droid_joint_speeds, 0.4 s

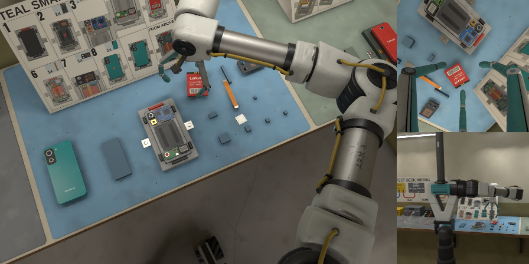R joints 74 54 -76 105 82 -87 43, 588 -261 63, 3 9 -100, 99 13 4, 95, tips 0 -54 199, 47 27 199, -47 27 199. Torso joints 360. Base. Camera 115 -80 993, 33 -14 -93, -42 -91 -1

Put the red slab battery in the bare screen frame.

[-0.01, -0.01, 0.00, -0.05, -0.01, 0.01, -0.04, 0.44, 0.000, 0.000, 0.000, 0.000, 0.000, 0.000, 0.000, 0.000, 0.000, 0.000, 0.000, 0.000, 0.000]
